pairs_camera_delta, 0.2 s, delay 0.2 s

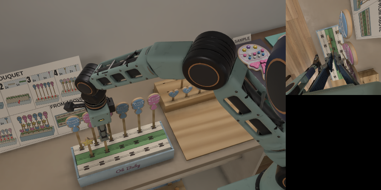R -133 132 1084, 2 62 78, -32 -74 60, 7. Base. Camera 1095, -3 -65 -76

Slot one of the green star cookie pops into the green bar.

position x=+0 y=+0 z=+0 grip=+15 | base forward=+0 left=+0 turn_left=+0.0
